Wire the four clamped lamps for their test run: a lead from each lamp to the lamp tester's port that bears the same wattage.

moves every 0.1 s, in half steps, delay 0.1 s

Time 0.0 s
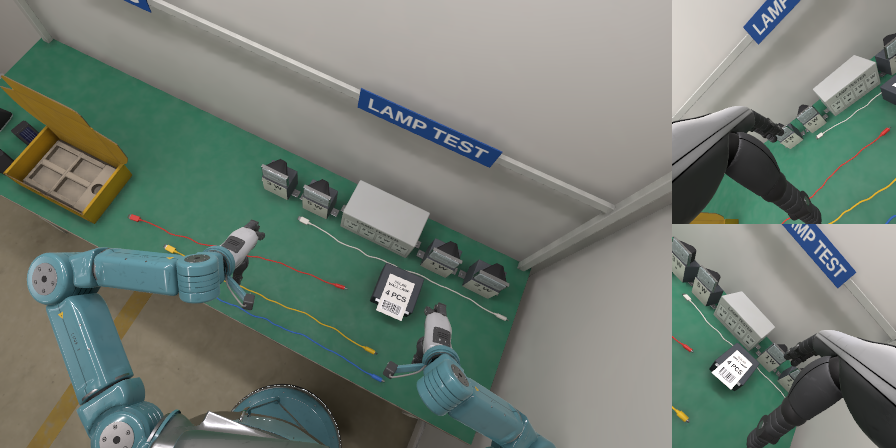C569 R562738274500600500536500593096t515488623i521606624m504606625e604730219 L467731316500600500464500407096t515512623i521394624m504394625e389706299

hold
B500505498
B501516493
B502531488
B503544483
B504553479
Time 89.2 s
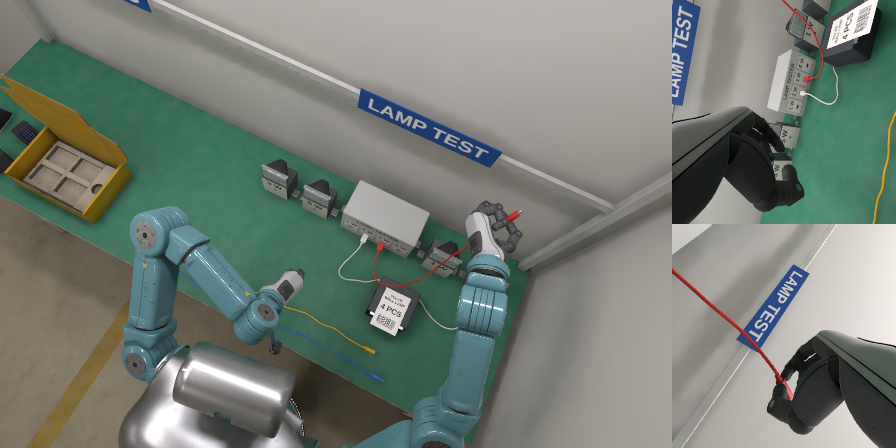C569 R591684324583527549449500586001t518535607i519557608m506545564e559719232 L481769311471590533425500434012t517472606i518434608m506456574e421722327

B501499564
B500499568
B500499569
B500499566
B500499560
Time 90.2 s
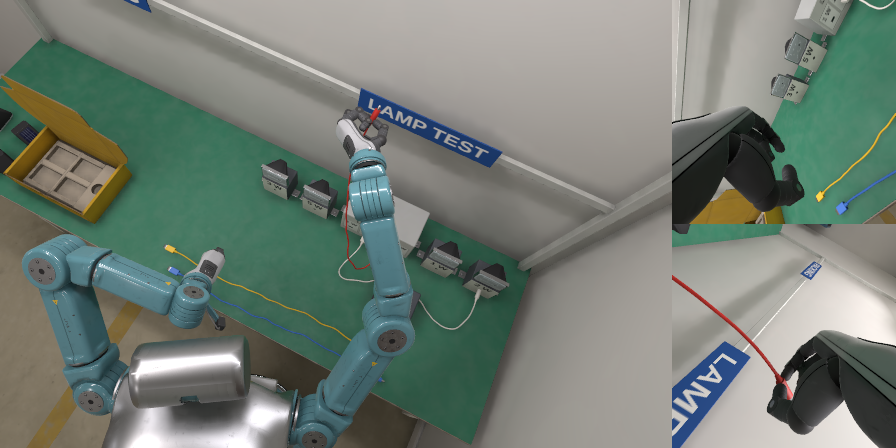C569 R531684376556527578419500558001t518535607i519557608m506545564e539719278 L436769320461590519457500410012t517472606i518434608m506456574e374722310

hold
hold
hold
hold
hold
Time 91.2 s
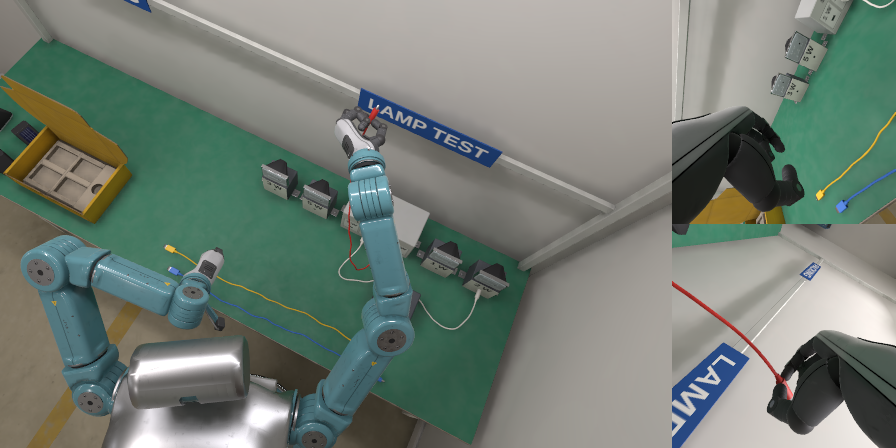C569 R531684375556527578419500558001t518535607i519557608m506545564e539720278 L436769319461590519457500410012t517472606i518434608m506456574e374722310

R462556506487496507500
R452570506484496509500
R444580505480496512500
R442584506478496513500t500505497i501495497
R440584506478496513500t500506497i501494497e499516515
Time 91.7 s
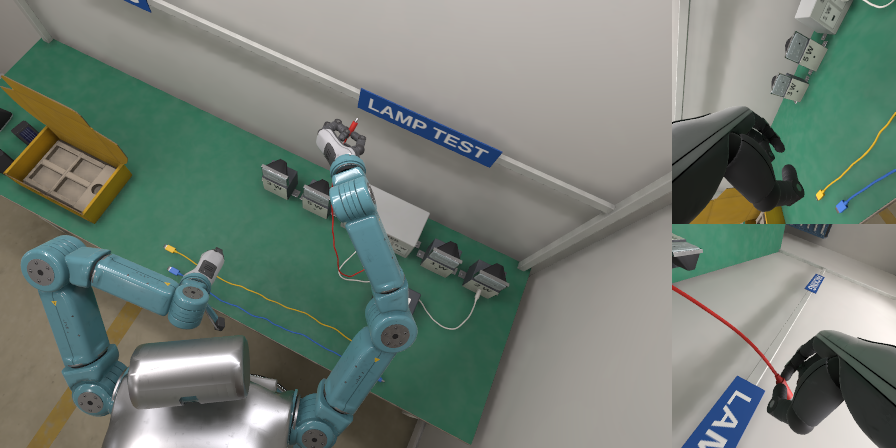C569 R519702377551542575417501556001t518535607i519557608m506545564e541725281 L436769319461590519457500410012t517472606i518434608m506456574e374722310

R440586506478494513500i501493496m500500499e497516517
R440586506480494512500t500507496i501492496e496520521
R440588508478496513500t500508496e492524522
R440586508478496513500
R440584508478494513500t500505497i501495497m500501500
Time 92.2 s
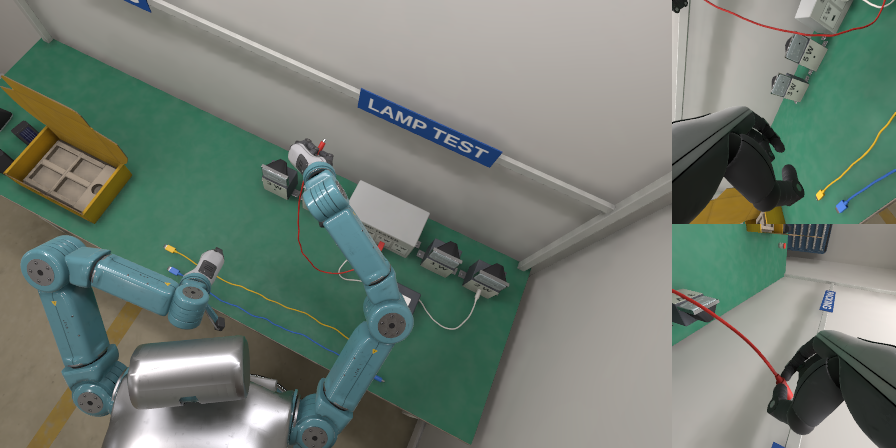C569 R505723378543559568415502552001t518535607i518557608m506545563e541729285 L436769319461590519457500410012t517472606i518434608m506456574e374722310

R440586506480494512500t501504498i501496497
R440586508480496512500
R440586508480496512500t500504498i501496498m500500501
R440586508478494513500e477530529
R442588508478494513500e477532525
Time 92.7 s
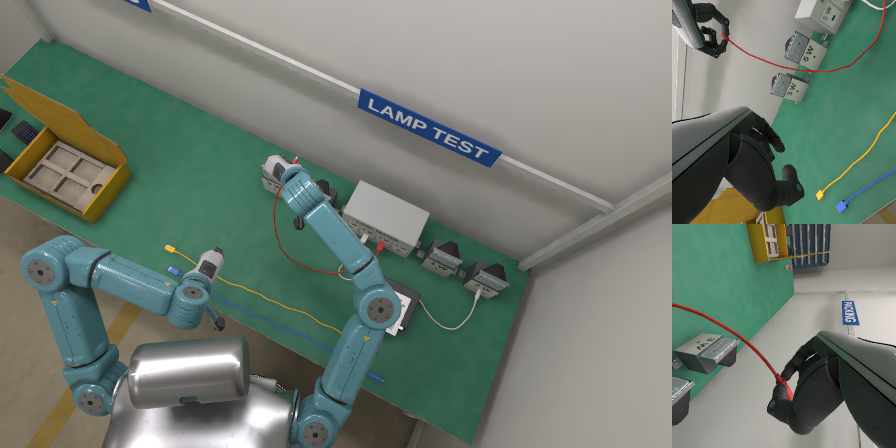C569 R488746380533575557413502549002t518535606i519557608m506545563e536737293 L436769319461590519457500410012t517472606i518434608m506456574e374722310

R442586508478496513500e471530526
R440586508480496512500
R440584508480494512500
R450572506484496511500
R462556506487498509500
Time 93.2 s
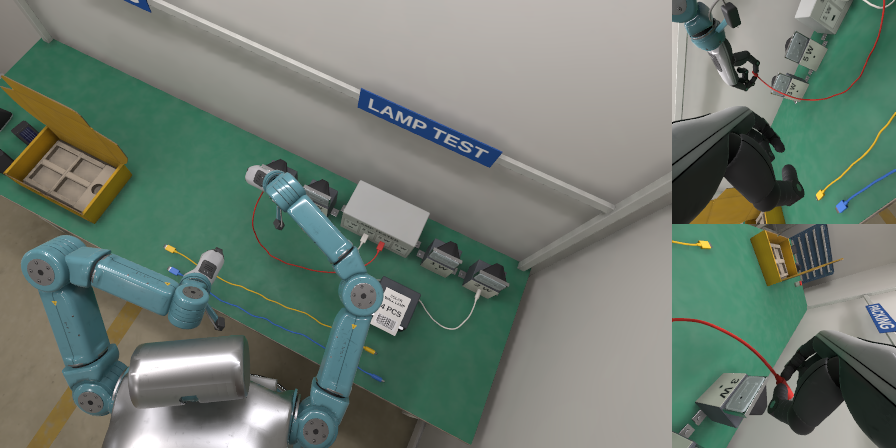C569 R472770381522588542410501544001t518535606i519557608m506545563e528746300 L436769319461590519457500410012t517472606i518434608m506456574e374722310

R476536503491498506500
R488520500
R496506501
R498502500
hold
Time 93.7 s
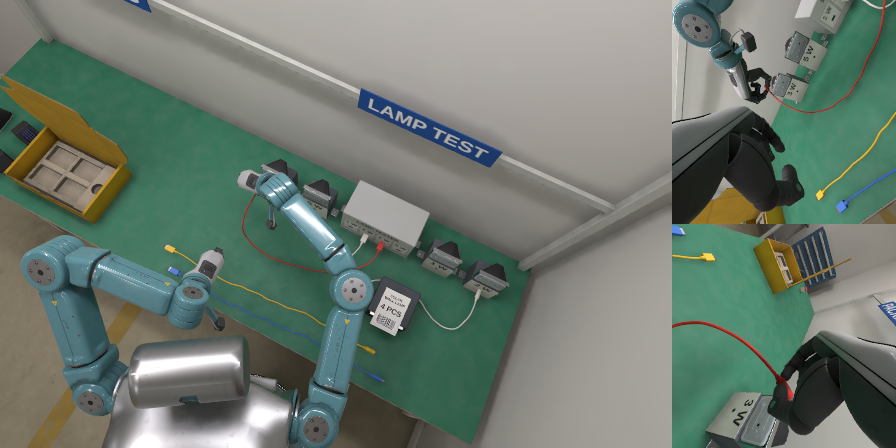C569 R466779382517592536410500543001t518535606i519557608m506545563e524751303 L436769319461590519457500410012t517472606i518434608m506456574e374722310

R500500500
hold
hold
R502518502498500500500
R503538505
R506562509498502500500
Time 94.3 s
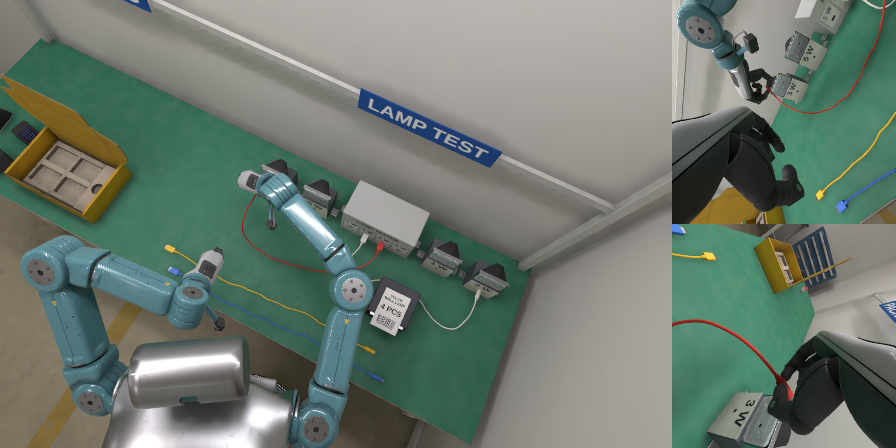C569 R466781382517592536410500543001t518535606i519557608m506545563e524752303 L436769319461590519457500410012t517472606i518434608m506456574e374722310

R506572511498502500500e509532502
R506570511496502503500e505530503
R504556509
R503538505498502500500
R501522504
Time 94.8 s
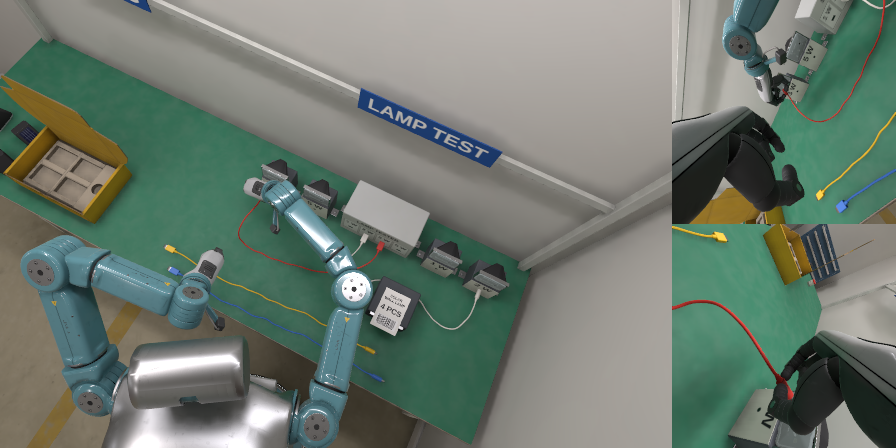C569 R468798384516593533410500544001t518535606i519557608m506545563e526760304 L436769319461590519457500410012t517472606i518434608m506456574e374722310

R500508502
hold
hold
R502516502
R503536504
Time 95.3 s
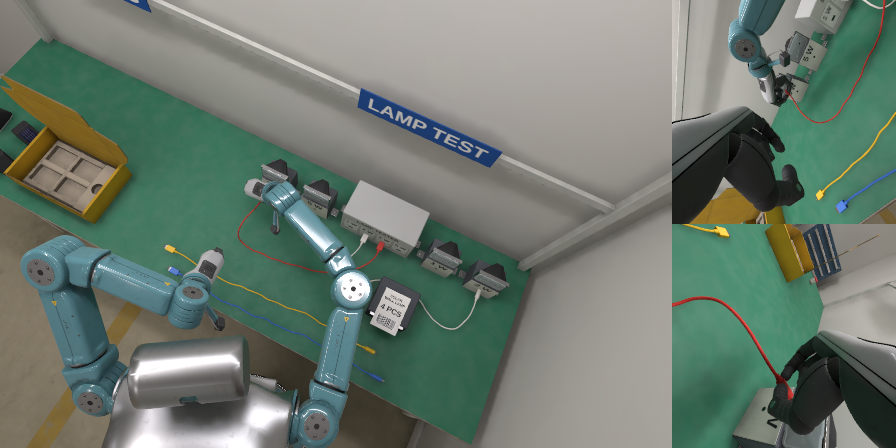C569 R468799385517593533411500545001t518535606i519557608m506545563e525761304 L436769319461590519457500410012t517472606i518434608m506456574e374722310

R503556505502500500500
R503564505
R506556509
R509540514
R507522515
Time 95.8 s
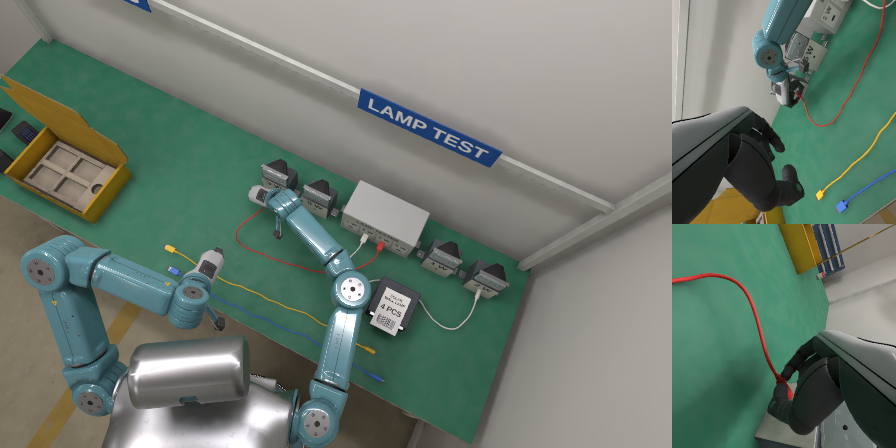C569 R469814387517593534411500545001t518535606i519557608m506545563e525770305 L436769319461590519457500410012t517472606i518434608m506456574e374722310

R504510511
hold
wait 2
R502498502502500500500
R503498504
R503500505502500500500
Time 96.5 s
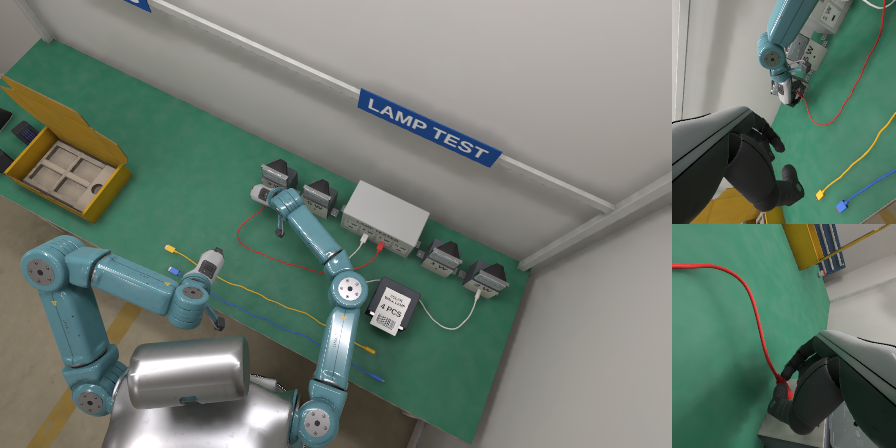C569 R470815389517592535411500545001t518535606i519557608m506545563e525771305 L436769319461590519457500410012t517472606i518434608m506456574e374722310

R501500504
R501500504
R501500504
R503500504
R505500505
